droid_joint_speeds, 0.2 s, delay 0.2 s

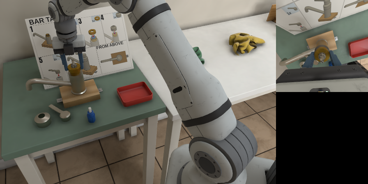R joints 32 40 80 0 60 -145, 588 -338 152, 0 0 -100, -92 -39 0, 49. Torso joints 495. Base. Camera 162 355 687, 18 -74 -65, -97 -24 0

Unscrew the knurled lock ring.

[0.00, 0.00, 0.01, 0.00, -0.01, -0.12, 0.42, 0.000, 0.000, 0.000, 0.00]
